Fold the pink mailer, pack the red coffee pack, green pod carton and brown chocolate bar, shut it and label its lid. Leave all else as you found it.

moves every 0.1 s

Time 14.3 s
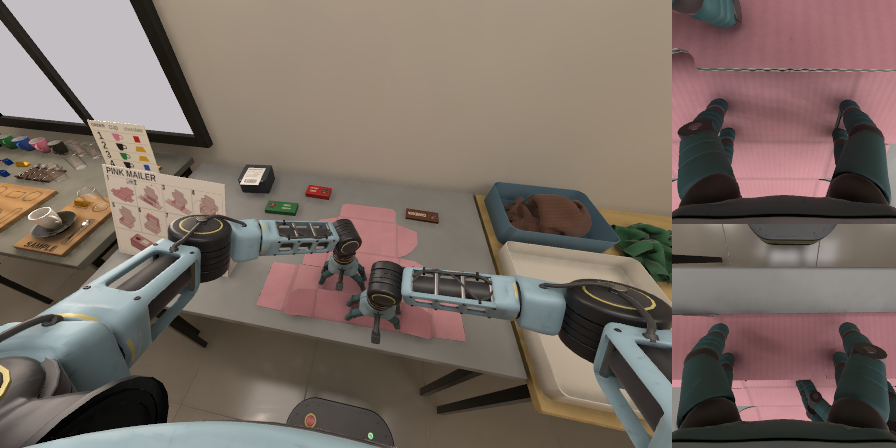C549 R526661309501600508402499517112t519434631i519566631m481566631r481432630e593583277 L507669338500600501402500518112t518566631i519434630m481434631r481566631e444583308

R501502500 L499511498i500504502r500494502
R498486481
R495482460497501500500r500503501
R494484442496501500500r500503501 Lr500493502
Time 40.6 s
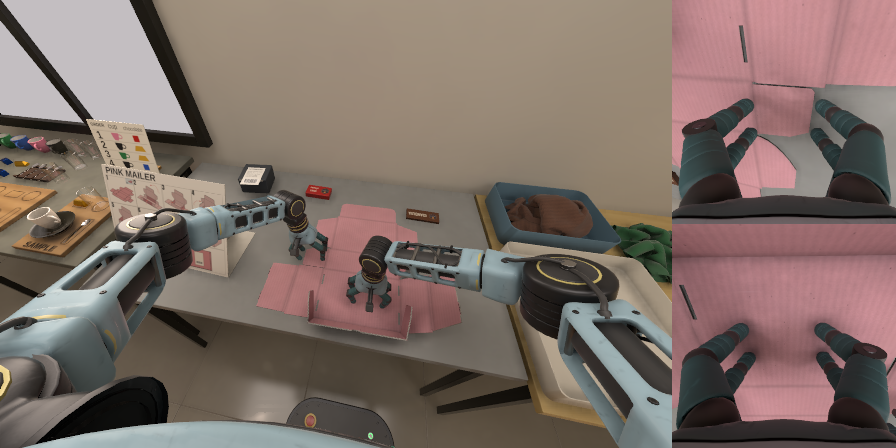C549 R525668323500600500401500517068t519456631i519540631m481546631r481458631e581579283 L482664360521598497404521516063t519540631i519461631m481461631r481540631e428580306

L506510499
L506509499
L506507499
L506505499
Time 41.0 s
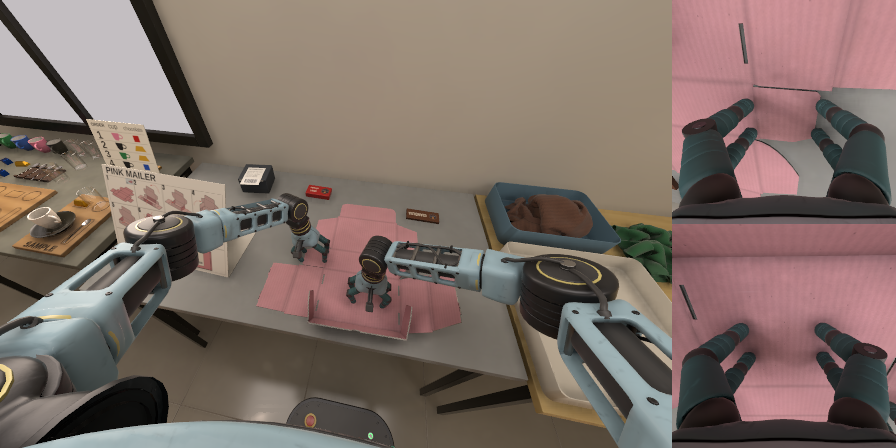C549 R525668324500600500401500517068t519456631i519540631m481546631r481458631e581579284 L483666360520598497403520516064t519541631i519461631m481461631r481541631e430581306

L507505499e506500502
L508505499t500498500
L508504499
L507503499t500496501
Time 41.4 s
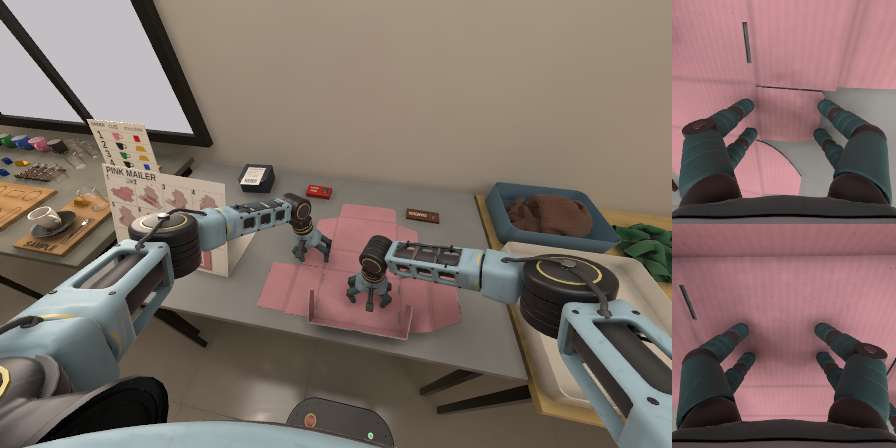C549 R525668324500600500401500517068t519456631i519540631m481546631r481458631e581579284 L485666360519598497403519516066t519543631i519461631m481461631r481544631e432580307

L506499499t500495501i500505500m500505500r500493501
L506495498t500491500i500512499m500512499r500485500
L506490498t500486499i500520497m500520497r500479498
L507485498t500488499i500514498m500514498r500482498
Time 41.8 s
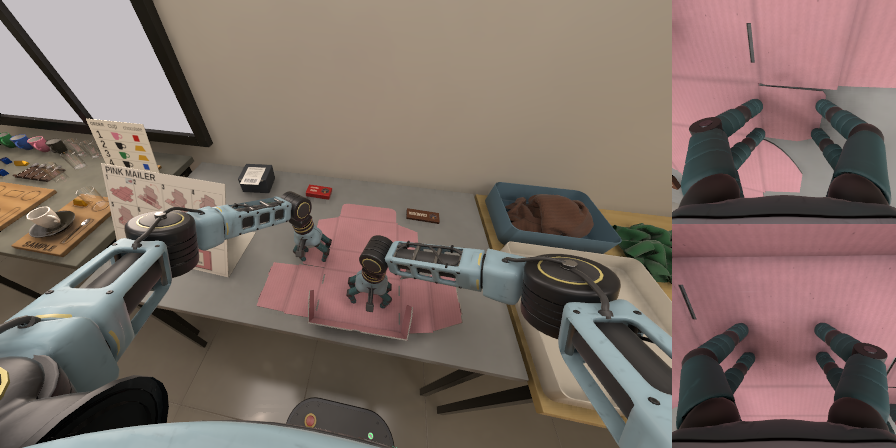C549 R526668323500600500401500517069t519455631i519539631m481545631r481457631e581578283 L485664359519598497403520516050t519539631i519474630m481473630r481539631e432580307

L510481497t500492499i500504499m500504499r500488499
L513479497t500497500i500494501m500494501r500494500
L516478496t500499500i500491501m500491501r500497500
L518478496t500499500i500491501m500491501r500498500
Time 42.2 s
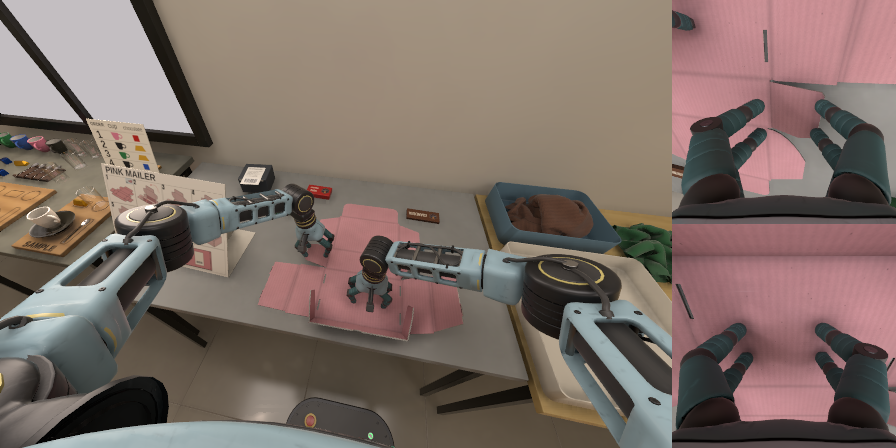C549 R526668323500600500402500517071t519453631i519540631m481545631r481455631e581578283 L488657359519598497403520516053t518540631i519471630m481471630r481540631e430577308

L521480496t500499500i500493501m500493501r500498500
L519483496i500495501m500495501r500498500
L503490499t500498500i500496500m500496500
L484499502i500497500m500497500r500497500
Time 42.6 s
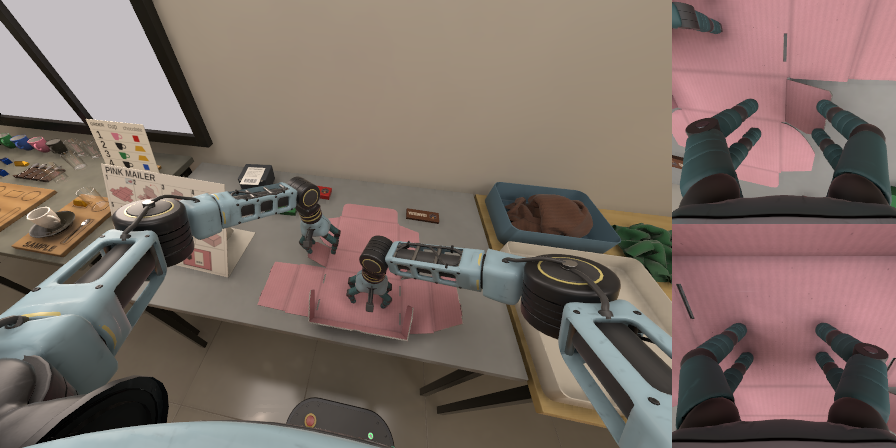C549 R525668323500600500402500517071t519454631i519541631m481546631r481456631e581578283 L491652358520598497403520517060t518541631i519465631m481465631r481540631e430574309

L470513505t500497500i500497500m500497500r500497500e485501496
L467524505t500500501i500496500m500496500r500501500
L476531504r500501500
L488533502t500501500
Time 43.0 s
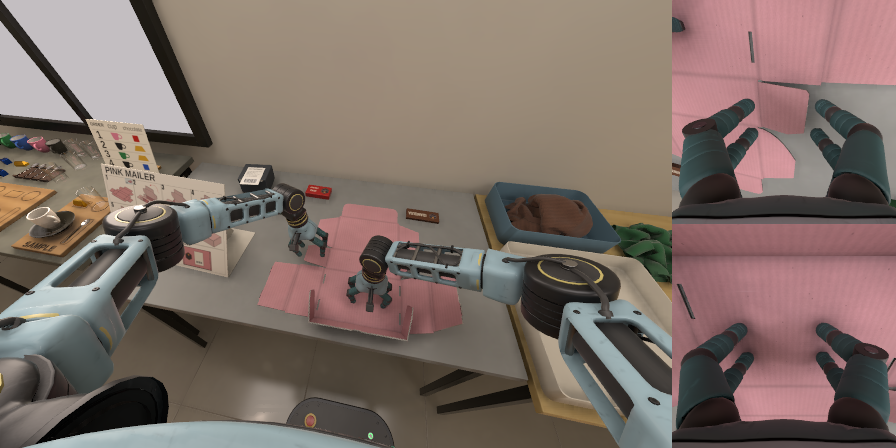C549 R525668323500600500402500517071t519454631i519541631m481546631r481456631e581579283 L481660360521598497404521516063t518540632i519461631m481461631r481540631e426576307

L504526500
L516515498500500500500
L524496496499500495500
L528480496498500490500
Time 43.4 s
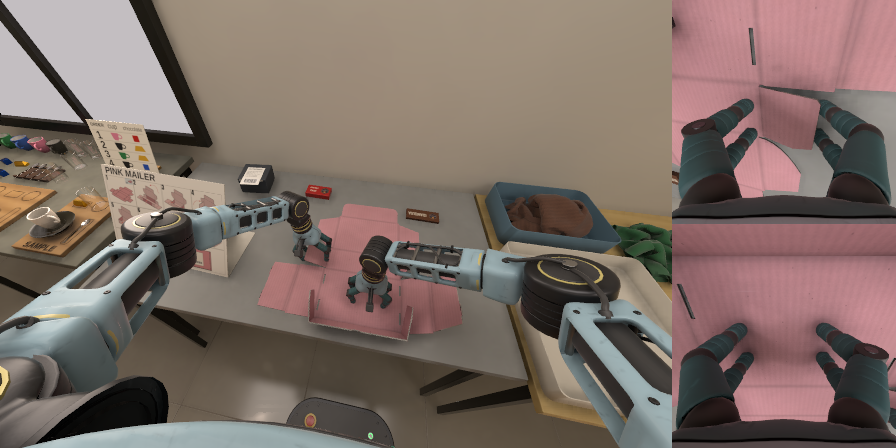C549 R525668323500600500402500517071t519454631i519541631m481546631r481456631e581578283 L486663359523597496404524516064t518541631i519461631m481461631r481540631e430579307

L532468495498500486500
L537465494498500485500t500499500
L545472492498500485500
L551484492497500486500e515503502
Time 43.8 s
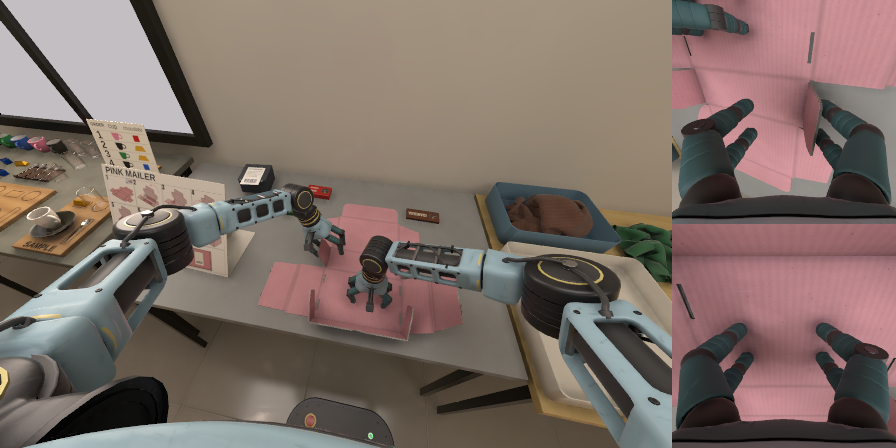C549 R525668323500600500402500517071t519454631i519541631m481546631r481456631e581578283 L499653357539592494410540515064t518541631i519461631m481461631r481541631e428578307

L552502491498500490500r500499500
L550517492499500493500t500498500
L539527493
L526527495
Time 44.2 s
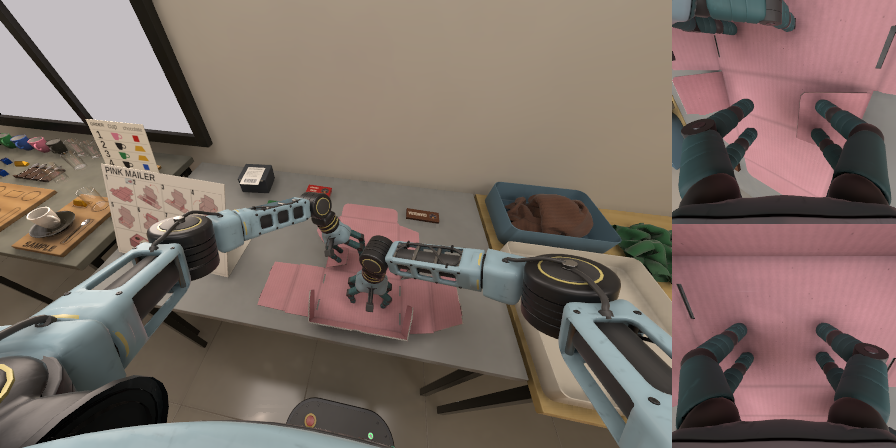C549 R525668323500600500402500517071t519454631i519541631m481546631r481456631e581578283 L514658354546588492413547515063t518540631i519461631m481461631r481540631e438582307

L508507498500500500500t501498500
L493482501
L477461505501500502500t500501500
L464454505501500504500e460473505
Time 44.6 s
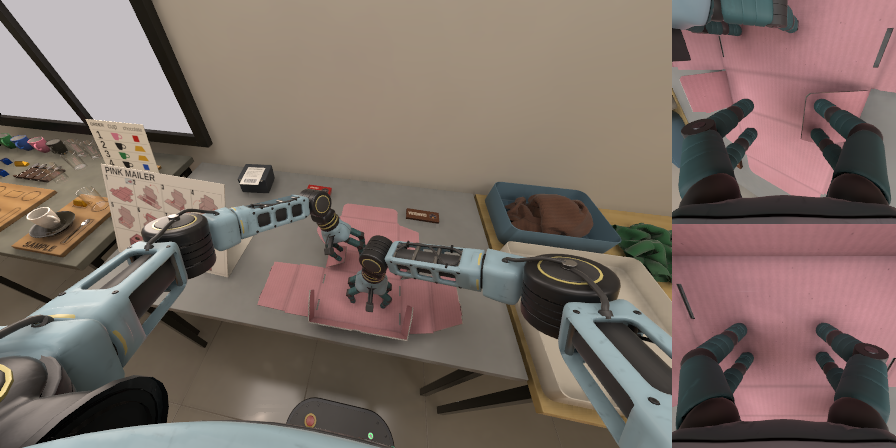C549 R525668323500600500402500517071t519454631i519541631m481546631r481456631e580578283 L511652355545589493412546515062t519539631i519461631m481461631r481540631e437581307

L452464500501500506500e454474500
L443479493500500508500e452479494
L437495486500500509500e451486488
L434504482501500510500e452488484
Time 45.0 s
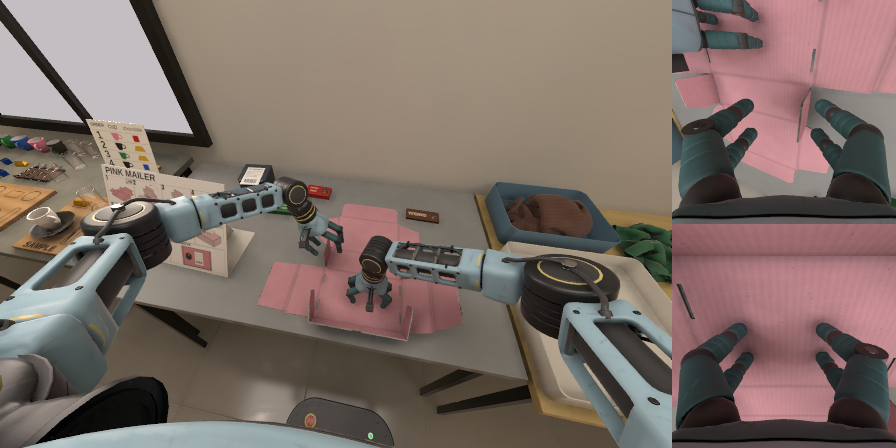C549 R525668323500600500402500517071t519454631i519541631m481546631r481456631e581579283 L493645352538593494409538516063t519540631i519461631m481461631r481540631e421574306

L433510480501500510500
L433512479501501510500
L434514478500501510500
L436515477500500509500
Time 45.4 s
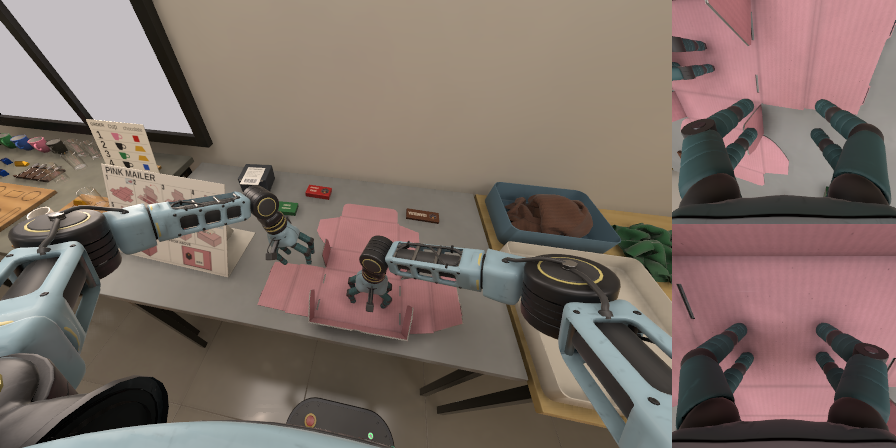C549 R525668323500600500402500517071t519454631i519541631m481546631r481456631e581579283 L473648347529596496406529516063t519540631i519461631m481461631r481540631e406571299

L443521475500500508500
L452528473500500506500
L465534472500500504500
L477536473
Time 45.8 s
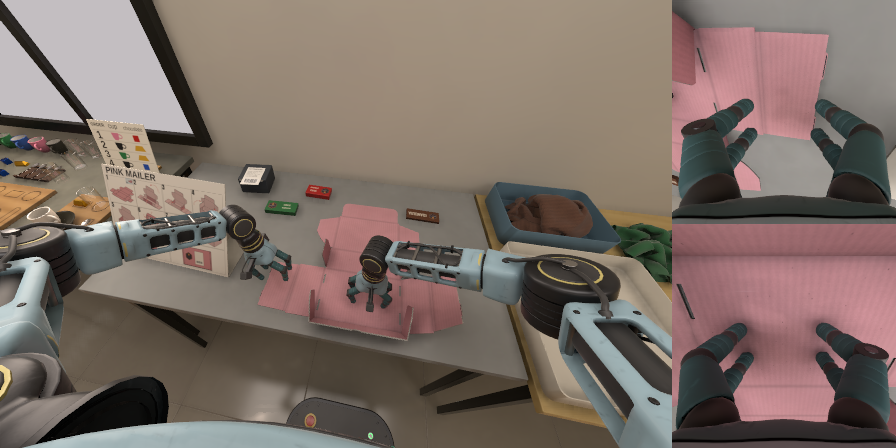C549 R526668324500600500402500517072t519454631i519541631m481546631r481456631e581579283 L455658337521598497404522516063t519540631i519461631m481461631r481540631e396570291

L487526481
L495514490
hold
hold
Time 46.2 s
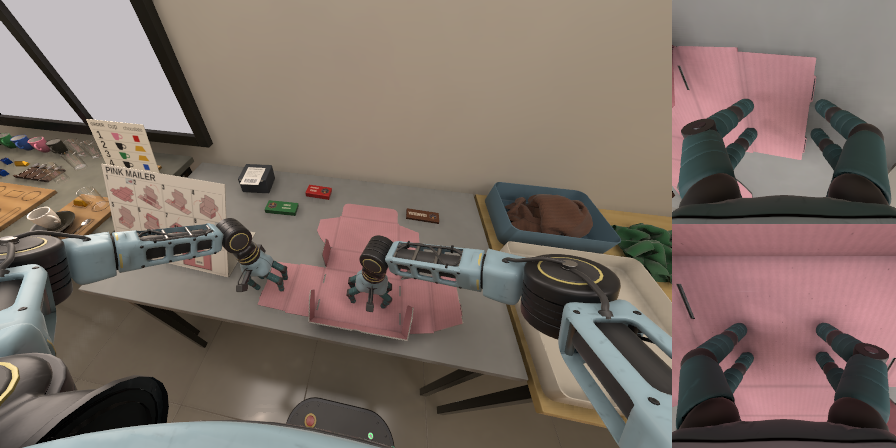C549 R525668323500600500402500517072t519454631i519541631m481546631r481456631e581579283 L452663333521598497404521516063t519540631i519461631m481461631r481540631e395572288

hold
hold
L505504501500501500500
L508508502
L509510502
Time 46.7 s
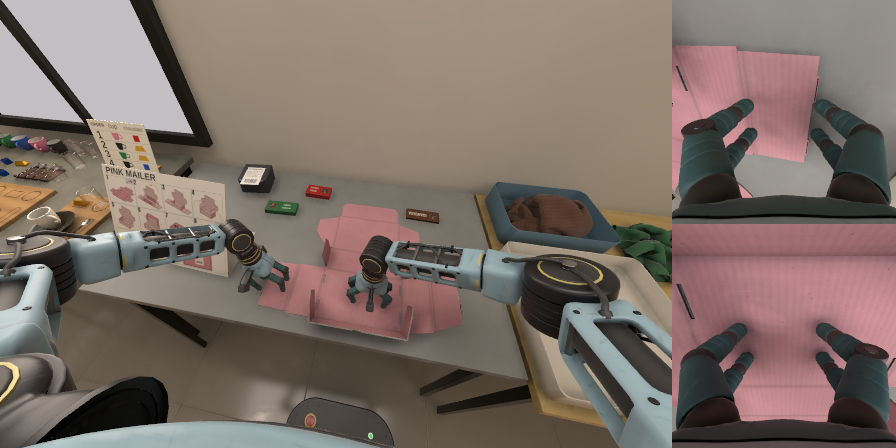C549 R525668324500600500402500517072t519454631i519541631m481546631r481456631e581579283 L454665334521598496404521517063t519540631i519461631m481461631r481540631e395573289

L508509501500501501500
L507507500
L507505499
L508505499
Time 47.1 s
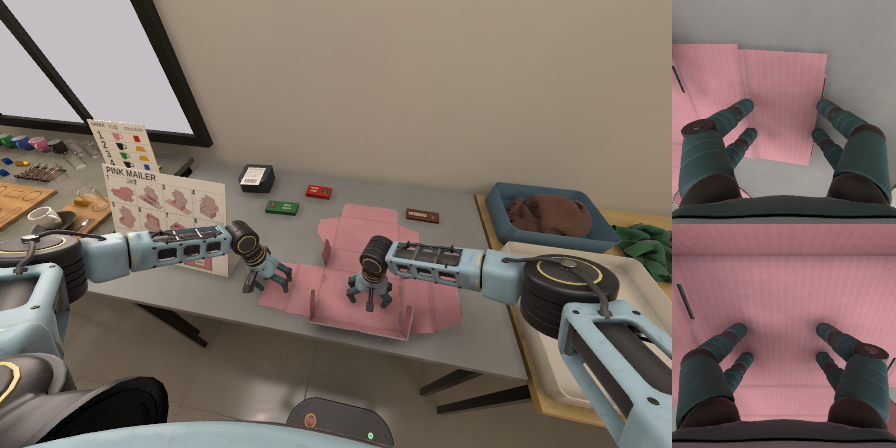C549 R526668324500600500402500517072t519454631i519541631m481546631r481456631e581579284 L455666334519598496404520518065t519541631i519461631m481461631r481541631e397574291

L508505499
L507504499t500497501r500498501
L507503499t500496501
L506499499t500494501r500495501e500497501
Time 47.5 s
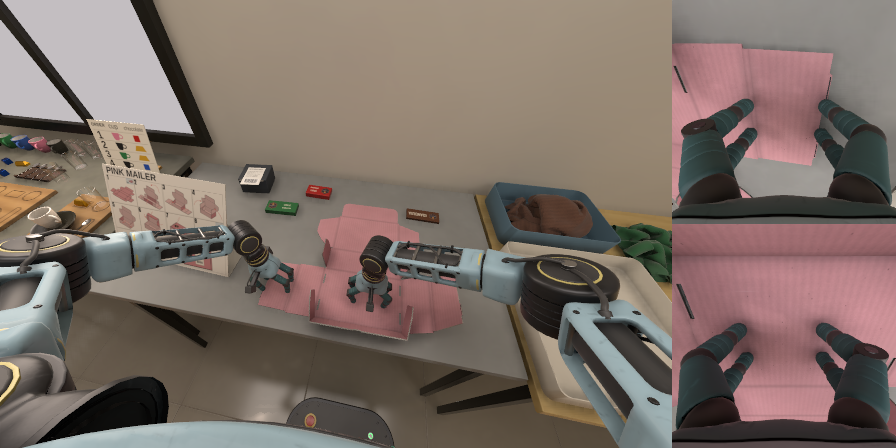C549 R526668324500600500402500517072t519454631i519541631m481545631r481455631e581579284 L457666334518598497403519518066t519543631i519461631m481461631r481544631e398574291

L506494499
L506489499t500493500r500493500
L507484499t500492500
L509479498t500491500r500494500
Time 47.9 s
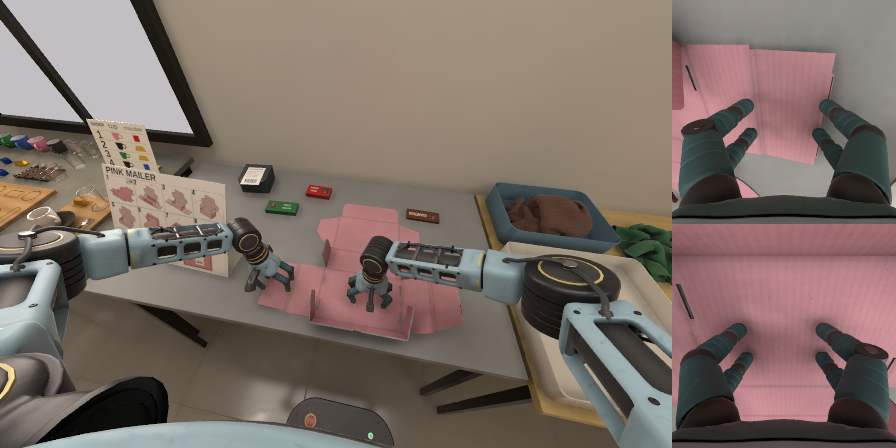C549 R526668323500600500402500517072t519453631i519541631m481545631r481455631e581579283 L457663333519598496404519518068t519545631i519461631m481461631r481542631e398573291

L512477498t500490500
L516476497t500489500r500493500
L519476497t500488500
L523477496t500486500r500492500
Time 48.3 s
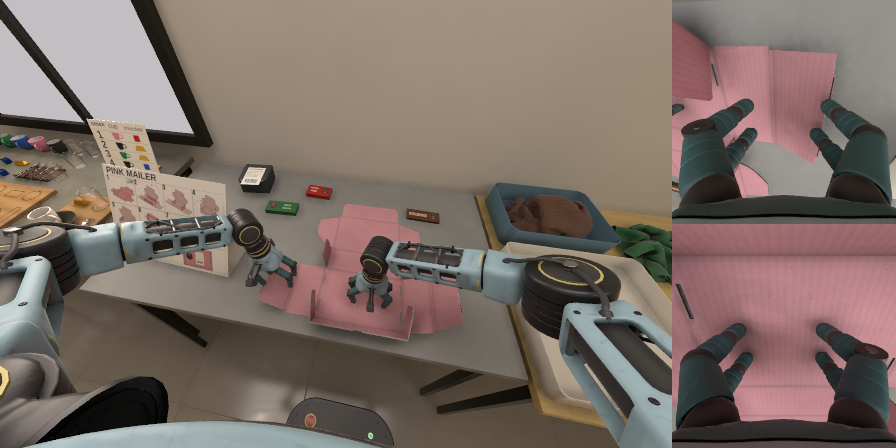C549 R526668324500600500402500517072t519453631i519541631m481545631r481455631e582579283 L461655333519598496403519518070t518547631i519461631m481461631r481537631e397570291

L525480496t500484500r500499500
L527483495t500482499r500503499
L524488496500500497500t500481499r500504500
L502495500500500495500t500480499
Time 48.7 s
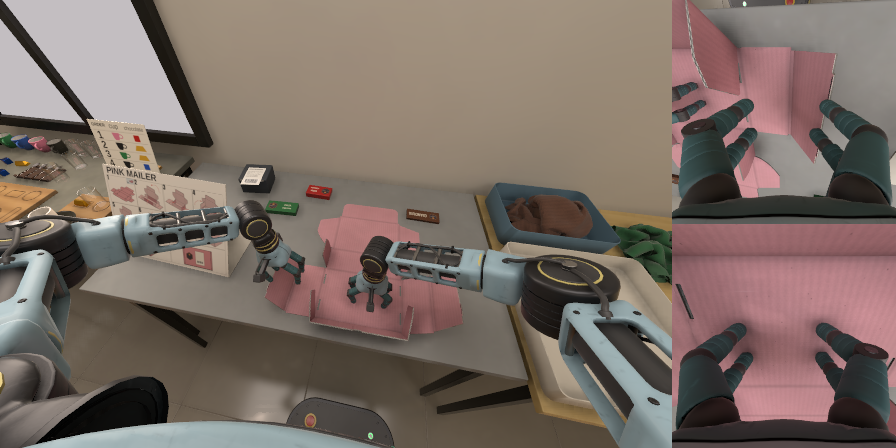C549 R526668324500600500402500517072t519453631i519541631m481545631r481455631e581579284 L467648332518598496403518519066t519543630i519461631m481461631r481539631e399569293

L477504505499499492500t500481499
L460516507498499487500t500484499
L456525508497499482500t500490500
L465533506497500480500t500496500
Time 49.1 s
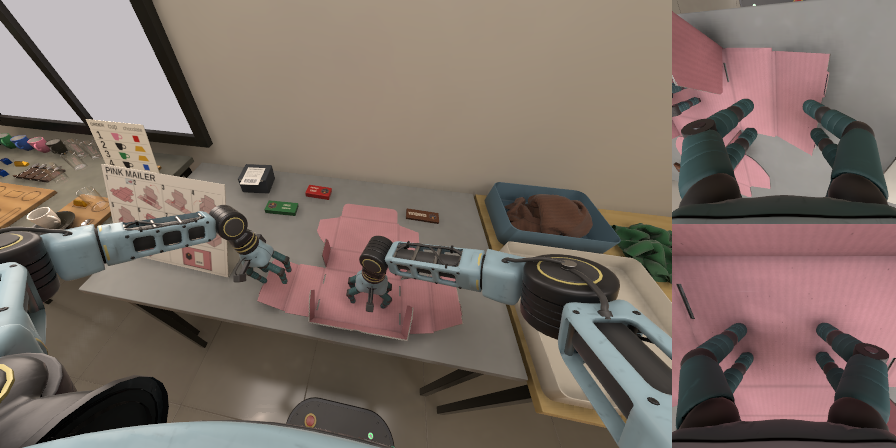C549 R526668324500600500401500517072t519454631i519542631m481546631r481455631e581579283 L455653333532594493407533517049t519526630i519461631m481461631r481540631e392569287

L477536505497499481500t500507501
L489527504499499486500t500513501
L496515502t500513501
L499505501t500509500
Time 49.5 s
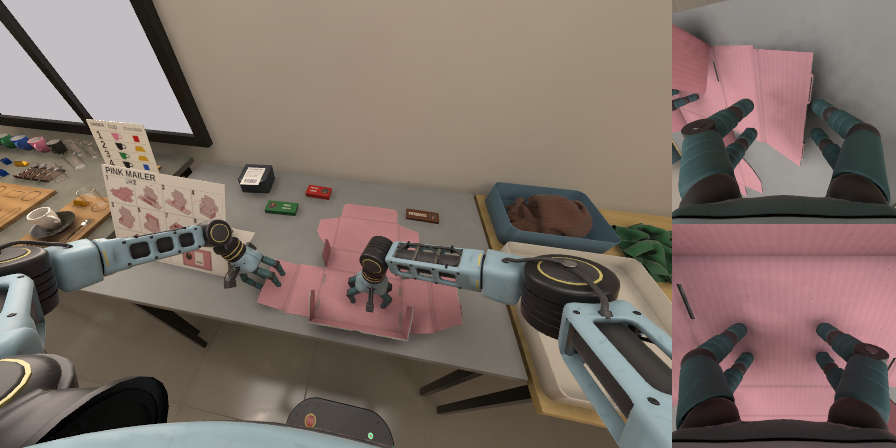C549 R526668323500600500401500517072t519454631i519542631m481546631r481455631e581579283 L451662334546588492413547516061t519538631i519461631m481461631r481540631e392573284

Lt500504500
Lt500501500
hold
L506502499e502498504
L515505497
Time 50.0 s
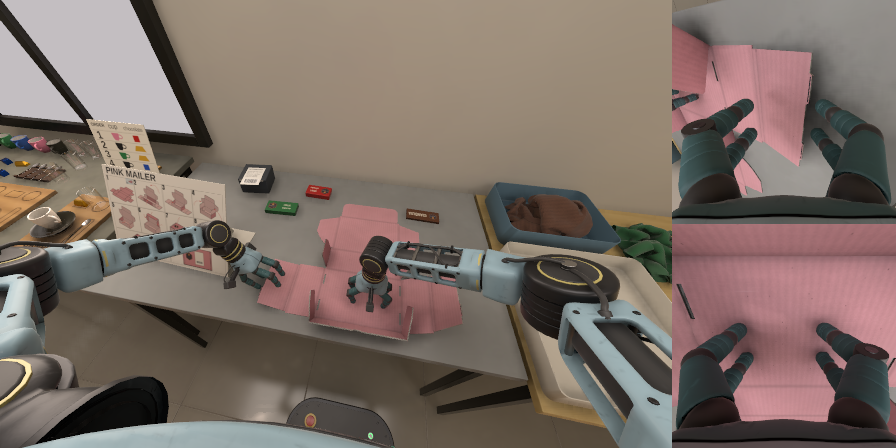C549 R526668324500600500401500517072t519454631i519542631m481546631r481455631e581579283 L451662334546588492413547516063t519540631i519461631m481461631r481540631e392573284

L524502496
L531492495
L535487494
L539489493
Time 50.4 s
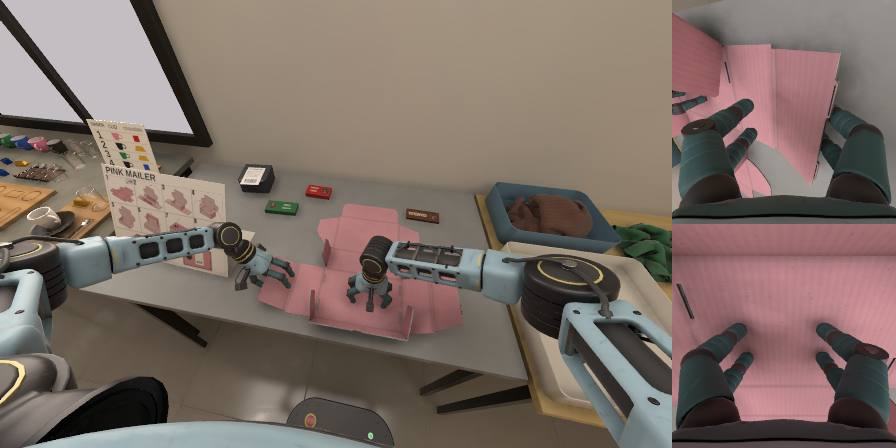C549 R526668323500600500401500517072t519454631i519541631m481546631r481455631e581579283 L460660333546588492413547516064t519540631i519461631m481461631r481540631e394573287

L539487493
L538476493
L537465493
L539459493t500499500
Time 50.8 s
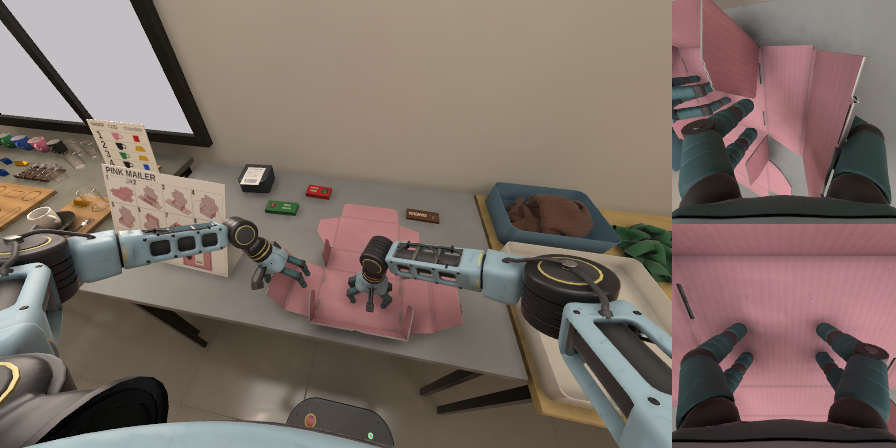C549 R526668323500600500401500517072t519454631i519541631m481545631r481455631e581579283 L472653330546588492413547516065t519542631i519461631m481461631r481542631e396572289

L543461493t500498500e510491514
L549467492t500497500r500497500e517494519
L552476491e522498521
L553485490t500497500e526501522
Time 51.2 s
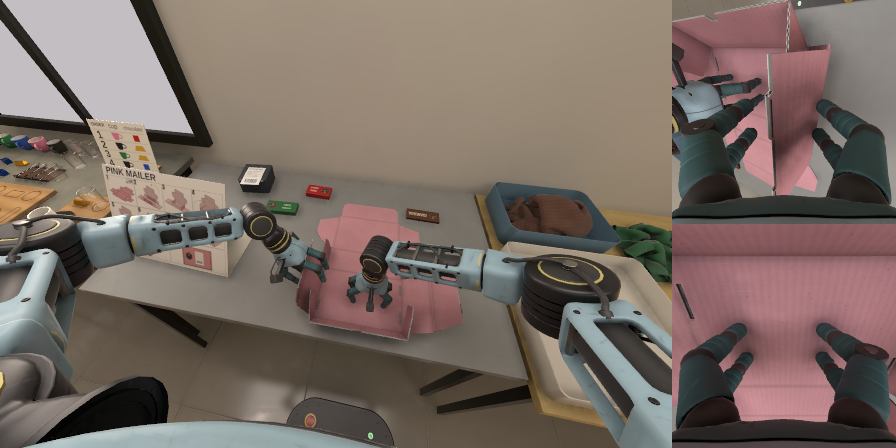C549 R526668324500600500401500517072t519453631i519541631m481545631r481455631e581579283 L485642328546589492413546516064t519541631i519461631m481461631r481541631e400570295

L540486492499500499500r500497499e520501516
L518480497
L496467501r500498500
L482453504
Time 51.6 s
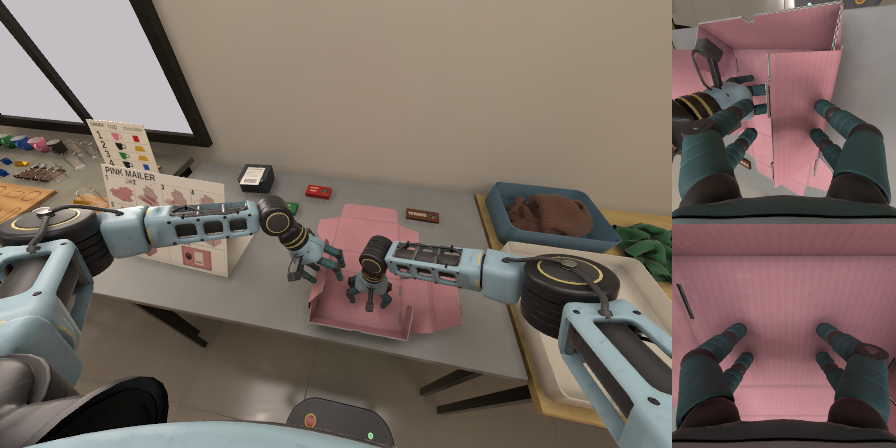C549 R525668323500600500401500517072t519454631i519542631m481546631r481455631e580578283 L495635326546588492413547516062t519539631i519461631m481461631r481539630e403568298

L478445504r500501500
L481444504r500501500
L488458510503500502500t500488500i500512500m500512500r500488500
L496482522509498507500
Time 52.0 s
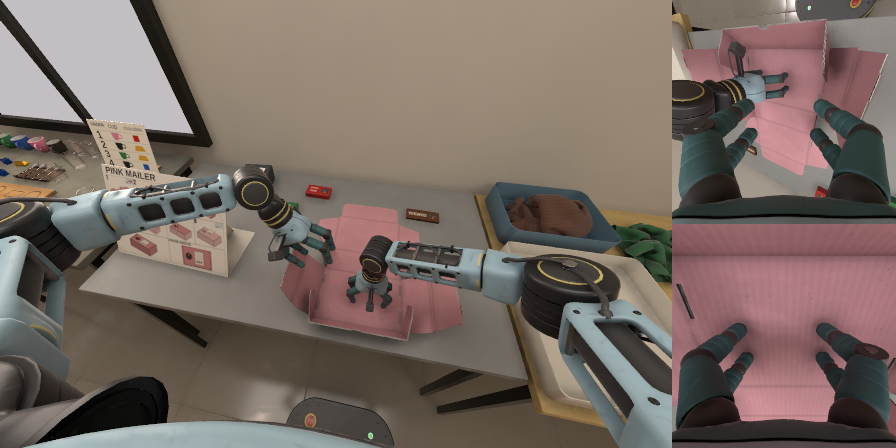C549 R525668324500600500401500517072t519454631i519542631m481546631r481455631e581579283 L489617328546588493413547516058t519537631i519462631m481462631r481538631e398562295

L502504535515497511500t500488500i500512500m500512500r500488500e515495514
L505518545520495515500t500499500i500502500m500502500r500499500e522498519
L506524550523494516500t500487497i500519495m500519495r500481495e527499521
L507527552524494517500t500496500i500504500m500505500r500495500
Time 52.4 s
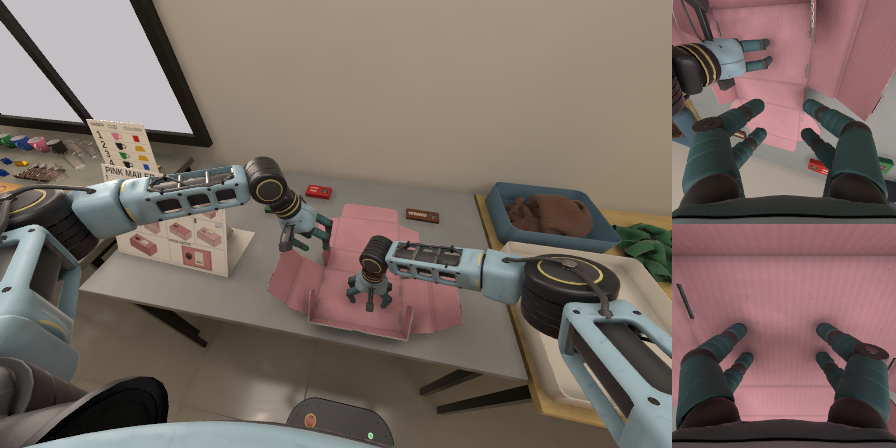C549 R525668323500600500401500517072t519454631i519542631m481546631r481455631e581579283 L489621342533594512407530519036t519526631i519474631m481474631r481526631e404561300

L507529550523494515500i500504500m500504500
L508534546520495513500t500491497i500514496m500514496r500487496
L508537538515496509500t500501501i500498501m500498501r500502501
L508539529
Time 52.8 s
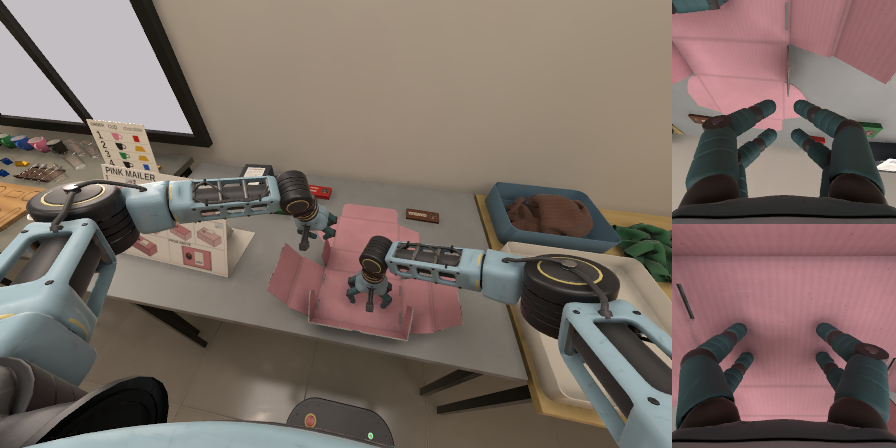C549 R525668323500600500401500517072t519454631i519542631m481546631r481455631e581579283 L491631358517592535402511518015t519517629i519485629m481486629r481515629e415564306

L506533519t500506502
L503521510502500501500
L501510504
hold
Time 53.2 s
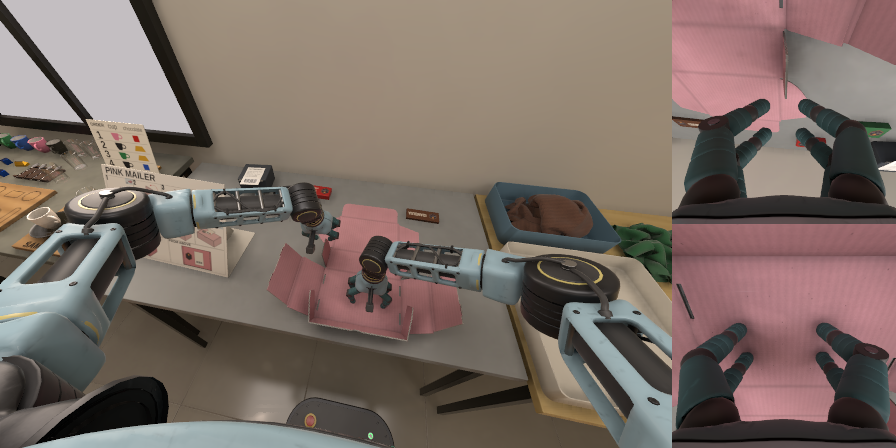C549 R525668323500600500401500517072t519454631i519542631m481546631r481455631e581579283 L492639362515591538402509518029t519522631i519478631m481478631r481522631e419568307

hold
hold
L502510504
L503518508
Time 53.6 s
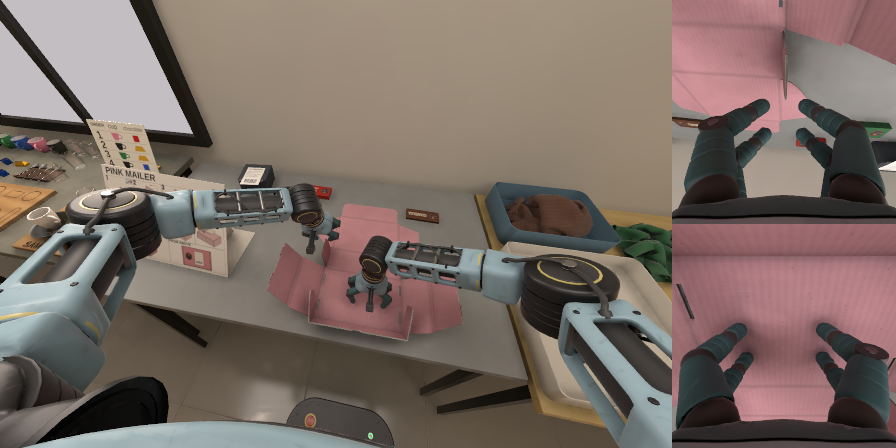C549 R525668323500600500401500517072t519454631i519542631m481546631r481455631e581579283 L492640363515591538402509518029t519523631i519477631m481478631r481522631e420568307

L504525511
L505527512
L505527511
L504525511e515508502
